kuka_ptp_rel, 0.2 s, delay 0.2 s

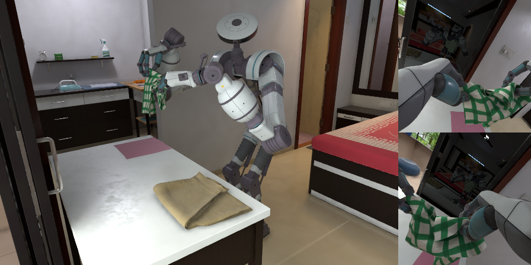R joints 98 14 -40 114 25 -111 46, 740 30 1263, 34 3 -94, 94 9 34, 0, tips 23 48 152, 37 66 154, 6 69 154. L joints 63 38 -3 114 73 -68 53, 740 203 1211, 14 -87 -48, -98 -6 -16, 0, tips 20 -49 154, 30 -66 156, 8 -62 155. Torso joints 437. Base. Camera 1290 1363 1394, -51 -81 -30, -84 54 -3

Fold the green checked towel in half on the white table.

R: PTP_REL {A1 -0.30, A2 -0.15, A3 0.46, A4 -0.39, A5 0.39, A6 0.96, A7 -0.24}
L: PTP_REL {A1 5.69, A2 1.02, A3 -2.94, A4 -0.96, A5 -1.37, A6 -3.11, A7 -0.62}
